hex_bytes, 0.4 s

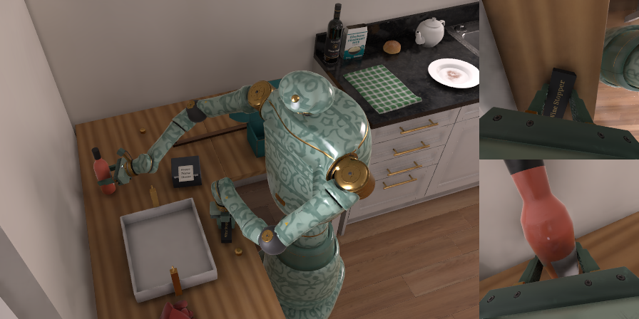R -594 1384 1264, -94 33 -2, -2 0 100, 57. L -83 1446 1058, 1 100 -1, 100 -1 3, 40. Base. Camera 1467, -2 72 70, 100 2 0

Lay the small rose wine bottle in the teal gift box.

83E7FA7E78007F78009338097FE7C2800800800A7E800800800
